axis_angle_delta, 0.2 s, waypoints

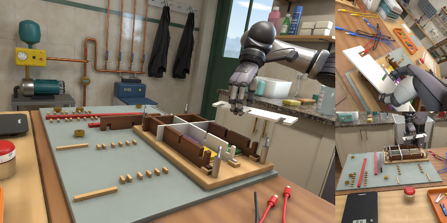R 499 -178 146, -17 5 -98, 97 18 -16, 39, tips 12 14 105, 19 65 105, 6 65 105, -9 36 47. Base. Camera 979 177 261, -55 -80 -25, -83 54 12

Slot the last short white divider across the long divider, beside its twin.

position: -0.6 -5.6 -1.3; rotation: -0.05 -0.69 -0.72 8.4; gripper: 2.4; thumb: 0.3 2.0 -0.4; index: -0.1 -1.0 -0.1; middle: 0.0 -1.0 -0.2; ring: 0.0 0.0 0.0
base: 0.0 0.0 0.0
